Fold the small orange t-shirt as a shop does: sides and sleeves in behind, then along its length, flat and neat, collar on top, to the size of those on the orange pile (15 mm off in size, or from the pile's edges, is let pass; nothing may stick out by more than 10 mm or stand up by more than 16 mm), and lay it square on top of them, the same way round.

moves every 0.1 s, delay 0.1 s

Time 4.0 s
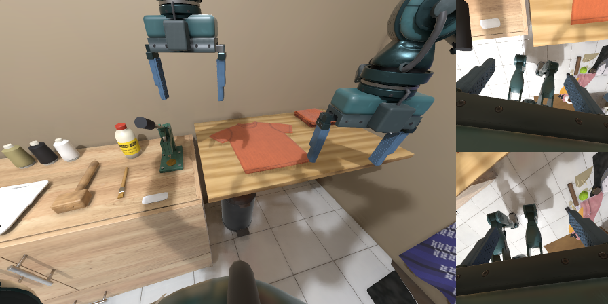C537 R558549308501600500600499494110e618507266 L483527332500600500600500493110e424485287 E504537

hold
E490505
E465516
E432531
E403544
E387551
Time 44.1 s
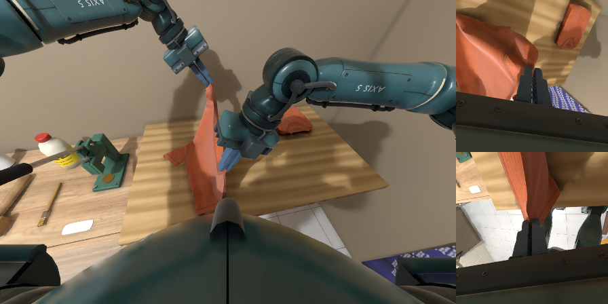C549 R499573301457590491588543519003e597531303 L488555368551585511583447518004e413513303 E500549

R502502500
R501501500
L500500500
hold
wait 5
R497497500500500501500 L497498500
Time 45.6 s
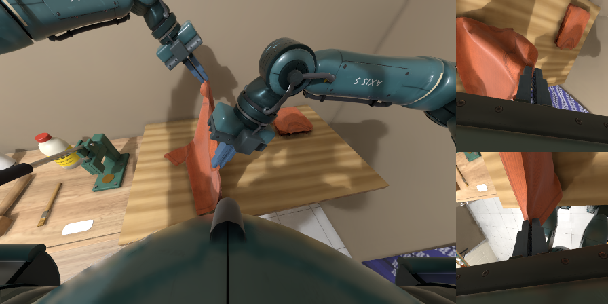C549 R494567301453588490586548518003e595530305 L483552368551585511583447518004e411512302 E500549

R473472497498500509500 L473480498
R472471497498500510500 L471479498499500501500
R471471496498500510500 L471479498e492491491
R472471496498500509500 L472479499500500501500
R474474497498500509500e484491504 L474481498
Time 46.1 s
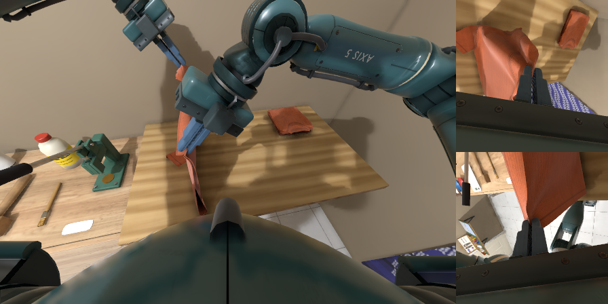C549 R479552299439578487576563516003e587528308 L468540367550586511584449518004e405509297 E500549

R475476498498500508500e486493504 L475483499499500501500
R477478499499500508500 L477485499499500501500
R479479499499500508500 L479486500500500501500
R479479499499500507500 L479486500500500501500
R479480500498500507500 L479486500
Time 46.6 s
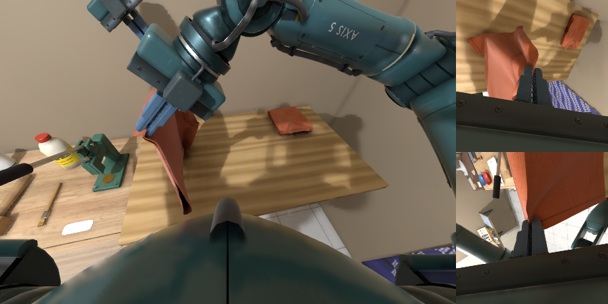C549 R466539298428568485567573514003e578525310 L455532367549587511585450518004e403506294 E500549

R478480500498500507500 L478487500500500501500
R479480500499500507500 L479487500
R479481501499500507500 L480487500500500501500
R480482501499500507500 L480488500
R481483501499500507500 L481489501499500501500
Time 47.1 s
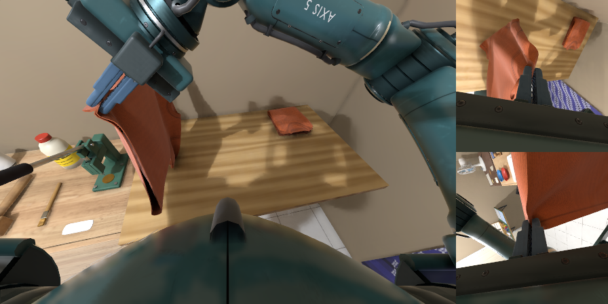C549 R455529298421558483557581512003e569523312 L444524367547587511585451518004e403505293 E500549

R482484501499500506500 L482490501
R484486501499500505500 L484491500500500501500
R485487500499500505500 L485492500
R486489500499501505500 L486492500500500501500
R487490500499501504500 L487493500
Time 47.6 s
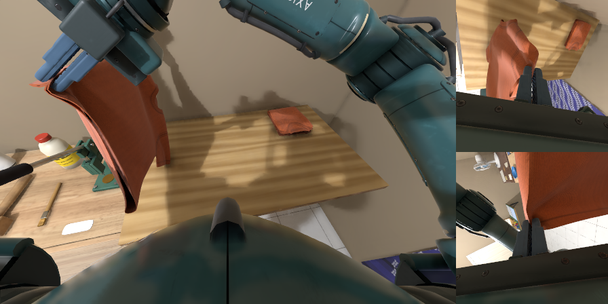C549 R445521298415550481549587511003e562523313 L434519367546588510586453519004e405503293 E500549

R487490500499500504500 L487494500500500501500
R487490501500500504500 L486494500
R487491501500500504500 L487494500500500501500
R488492500499500504500 L489495501
R490493500499500503500 L490496501500500501500
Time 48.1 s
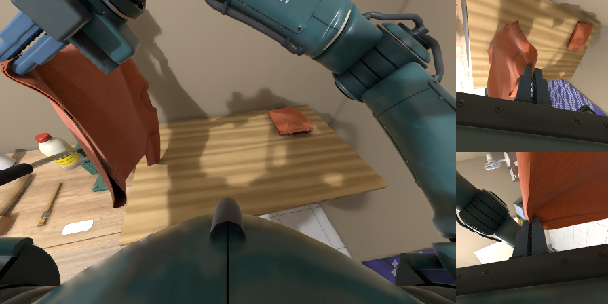C549 R438516298412544481543590510003e556522312 L427516367545589510587454518004e409502295 E500549

R492494501499500503500 L491497500
R494495500 L494498500
R497497500 L497498500
R499498500 L499499500
R500500500500500501500
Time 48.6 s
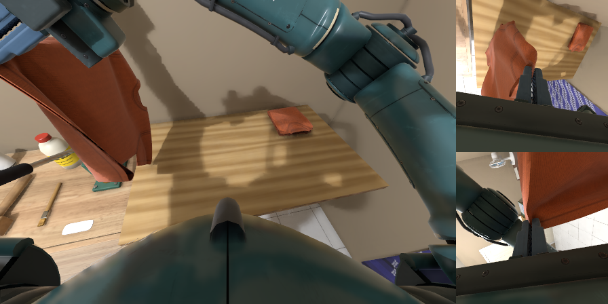C549 R435513298411541480540591508003e552522312 L424514367545589510587454519004e414501297 E500549

hold
hold
hold
hold
hold
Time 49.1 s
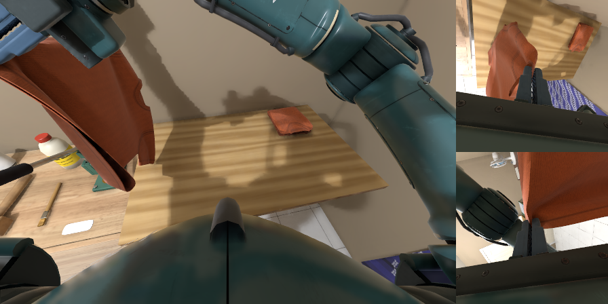C549 R435514298411540480539592508003e552523312 L424514367544589510587455519004e413501297 E500549

hold
hold
hold
hold
hold
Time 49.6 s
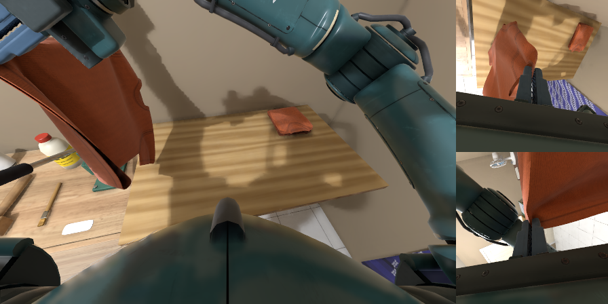C549 R435514298411540480539592508003e552523312 L424514367544589510587454519004e413501297 E500549

hold
hold
hold
hold
hold
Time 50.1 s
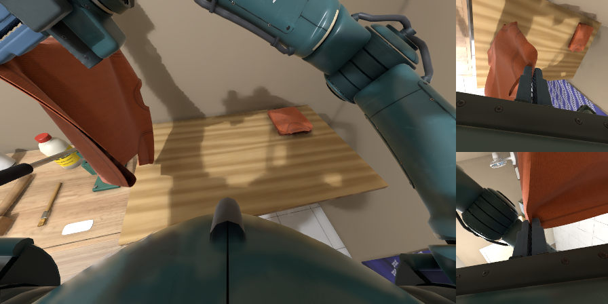C549 R435514298411540480539592508003e552523312 L423514367544589510587454519004e413501297 E500549

hold
hold
hold
hold
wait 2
R501502500 L501502499
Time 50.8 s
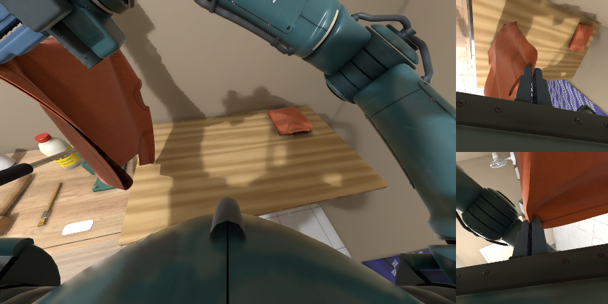C549 R435514298411540480539592508003e552523312 L423514367544589510587454519004e413501297 E500549

R502504499501500499500 L502503499
R504508498501500497500 L503506498499500501500
R506512497501500496500 L505508497
R507515496500500496500 L506511497500500501500
R508517496501500496500 L507512496
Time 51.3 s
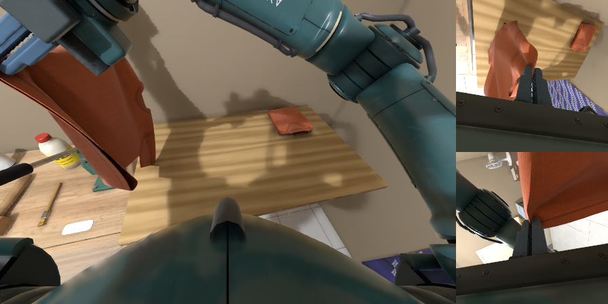C549 R437517298412544481543590510003e554522312 L425517366543590509588456519004e408502295 E500549

R509518496501500495500e509497500 L508514495500500501500e484502490
R510519496501500495500 L509514496
R510518497501500495500 L509513496500500501500
R511518497501500495500 L509513497
R513518497501500495500 L510513497500500501500
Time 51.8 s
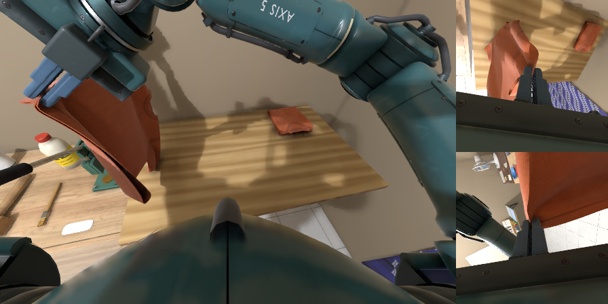C549 R441527296416552482551586511003e558522313 L430524364542590509588457519004e400503290 E500549

R515519498501500495500 L512514497499500501500
R518520499501500494500 L515515498499500501500
R521521500501500494500 L517517499500500501500
R524522499501499494500 L519517499500500502500
R525522500501499494500 L520517498
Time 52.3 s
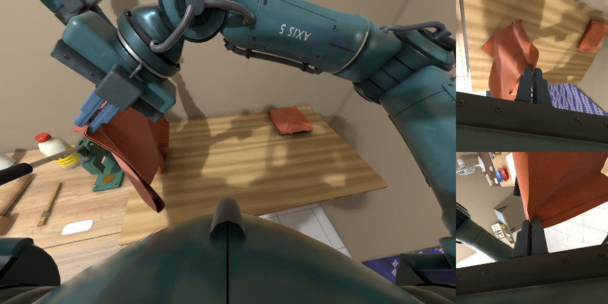C549 R450537295422560484559580512003e565524312 L437532363540591509589459519004e397506289 E500549

R524521500501500494500 L520516499500500501500
R523520500501500494500 L518516499500500501500
R521518500501500495500 L516514499499500501500
R518515501501500496500 L514511500499500501500
R512511500501500497500 L511508500500500501500
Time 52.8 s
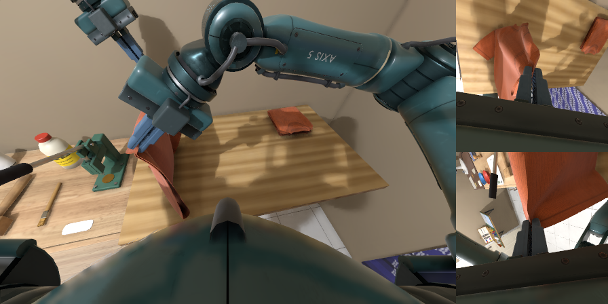C549 R463548295428568485566573514003e576527311 L447541362537592508590462520004e397508290 E500549

R508507500500500498500 L507505499
R504503500500500498500 L503502500
hold
L500500500
hold
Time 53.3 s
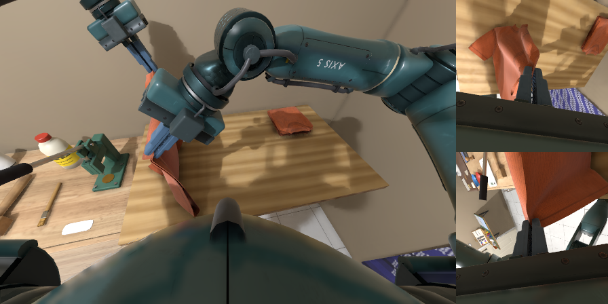C549 R467552295431571485569571515003e578528311 L450543362537593508591463520004e398508291 E500549

hold
hold
hold
hold
hold
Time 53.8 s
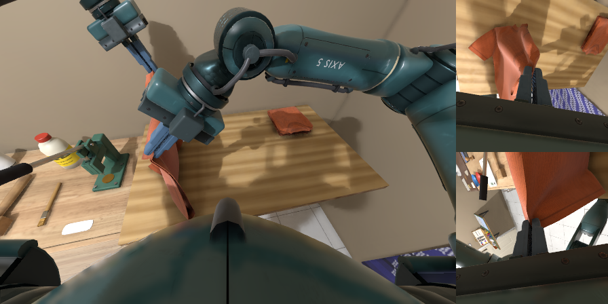C549 R467551295431571485569571515003e578528311 L450544362537593508591462520004e398508291 E500549

hold
hold
hold
hold
hold
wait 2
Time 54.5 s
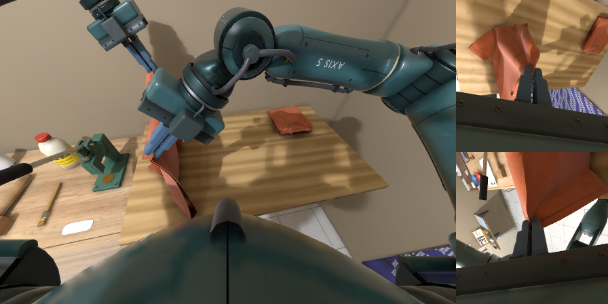C549 R467551295431571485569571515003e578528311 L450543362537593508591462520004e398508291 E500549

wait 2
R504502501500500499500 L501502501
R509504503501500498500 L502503501500500501500
R515506506501500496500 L504506502
R519508507501500495500 L505508503500500501500
R522510509501500494500e516498494 L506510503499500502500e506498504
R524511509501500493500 L508510504
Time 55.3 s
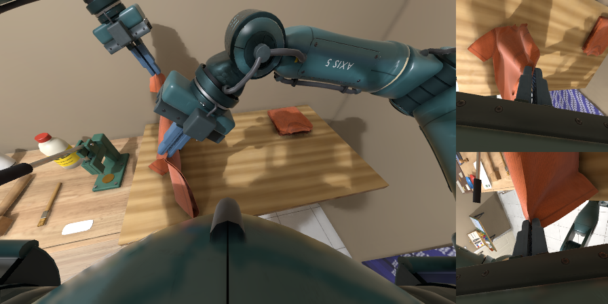C549 R473554297434574486572567515003e583528310 L452546363536593508591464520004e399509292 E500549

R524511509501500493500 L508510504500500501500
R521511509501500493500 L507511504500500501500
R518511509502500494500 L508511505
R515511508502500494500 L508511505
R514511508501500494500 L508512506
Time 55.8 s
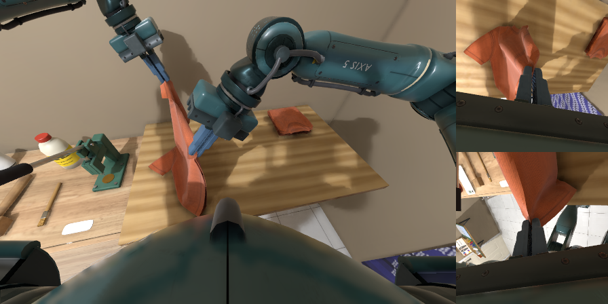C549 R485560302443581488580558517003e590528307 L456552365533594507592466520004e402510295 E500549

R513511508501500494500 L509512506
R512511507501500494500 L510513506
R512512506501500494500 L511513506
R512512506502500494500 L511514506
R513513505502500494500 L512514505
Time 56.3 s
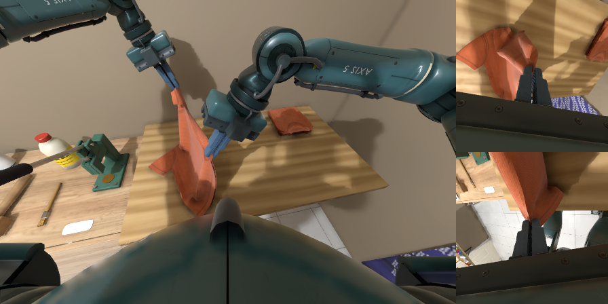C549 R492566306452587490585549518003e592529306 L461559368533594507592466520004e406513299 E500549

R514514503501500494500 L513514504
R515516502501500493500 L515516503501500499500
R516518503502500493500 L517518503
R516520503502500493500 L518519504501500498500
R517521502501500493500e506499497 L520519504501500497500
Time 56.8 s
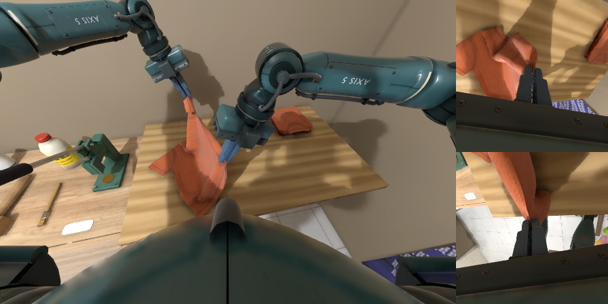C549 R500574308463593492590538520003e595530305 L469567370534594507592465520004e410516302 E500549

R516521502501500493500e504500498 L520520504e511507507
R515519502502500493500 L519519504500500498500e511507506
R515519502502500493500 L518518504500500497500e509509506
R513517502501500494500 L516515504501500497500
R511514501501500496500 L514513503501500498500
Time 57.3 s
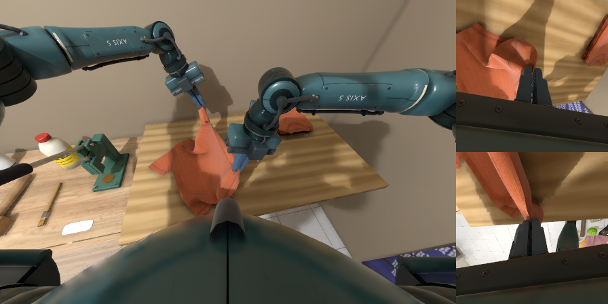C549 R508585309475597495594526520003e597531304 L479578373539592508590461520004e415521306 E500549

R508510501501500497500 L510509502501500498500
R505507500500500498500 L506506501
L502503500
hold
hold
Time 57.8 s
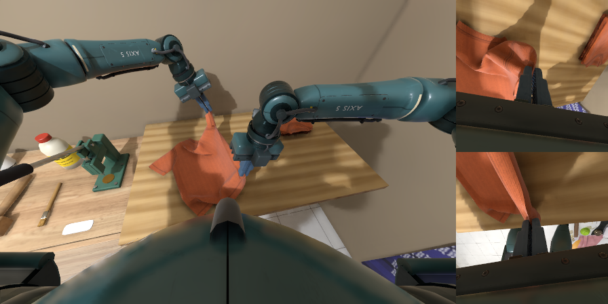C549 R512591310479598496596521520003e598532303 L484583374541591509589458519004e418524308 E500549

hold
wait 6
R502502501500500499500 L503501501
R505505501500500498500 L506503502500500499500
R508509501501500497500 L510507502500500498500
R510512502501500496500 L513509503500500497500
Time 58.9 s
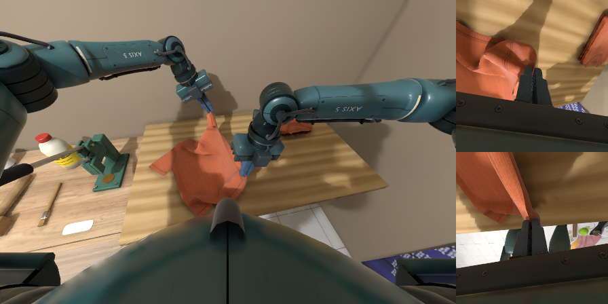C549 R513592310481598496596520520003e598533303 L486584374542590509588457519004e418525308 E500549

R512514503501500496500 L516511504501500496500
R514516503501500495500 L519512505501500496500
R515517503501500494500 L520513505501500496500
R515516503501500494500 L521513505501500496500
R514515503501500495500 L518513505501500496500
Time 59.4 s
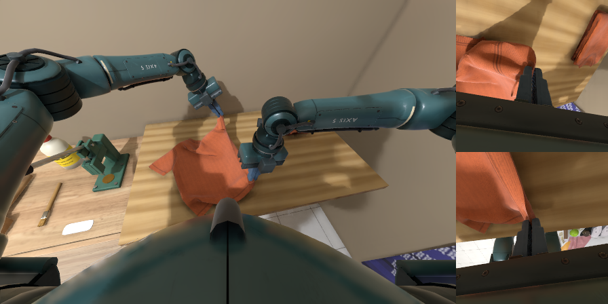C549 R520600312490599498597511521003e599535302 L495590376548587510585451518004e424530311 E500549

R512513502501500495500 L518512504501500496500
R510512501501500495500 L517511503501500497500
R508511500501500496500 L516511503501500497500
R508510499501500496500 L516511502501500497500
R508509498501500496500 L515511501501500497500
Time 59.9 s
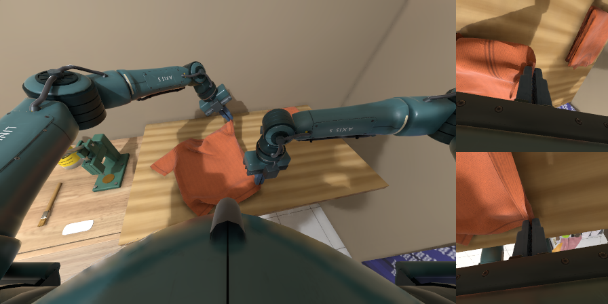C549 R526607313498600499598502521003e600537302 L505596378554583511582445518004e430537312 E500549

R508509497501500496500 L516510500501500497500
R508509496501500496500 L515511499501500497500
R508509496501500496500 L515510499501500497500
R507508497501500496500 L515510500501500497500
R506507497501500497500 L514510500
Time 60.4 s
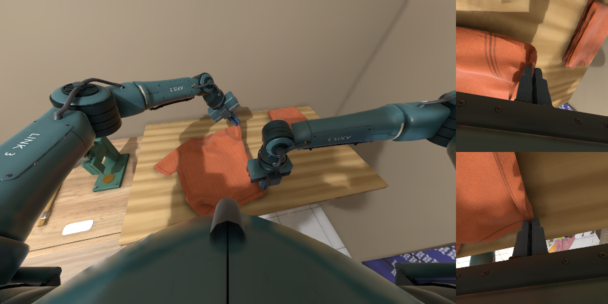C549 R530612311505600501598495521003e600538302 L513602378558580512578440517004e435542313 E500549

R506505497501500497500 L514510499500500498500
R506505497500500497500 L513509500500499498500
R506505498500500497500 L514508500501500498500
R506504498500500497500 L514508500501500498500
R506504498501500497500 L515509499501500498500
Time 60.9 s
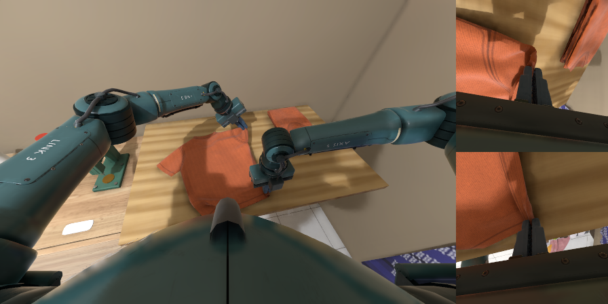C549 R534615310511599502597489521003e600539302 L521607378561578513576437516004e441547313 E500549

R505504498501500497500 L514509500501500498500
R505503498 L514509500500500498500
R505503498500500498500 L512507500500500498500
R505503498500500498500 L512507499500500498500
R504502499501500498500 L510506500
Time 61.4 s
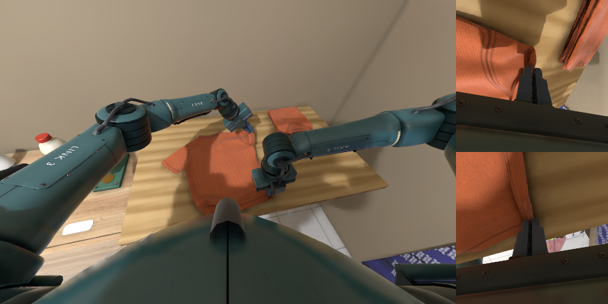C549 R536617309515599503597485521003e600540302 L528612378564576514574434516004e448552312 E500549

R503502499501500498500 L508506500501500499500
R502501499 L506504500
R501501499 L504502500
hold
hold
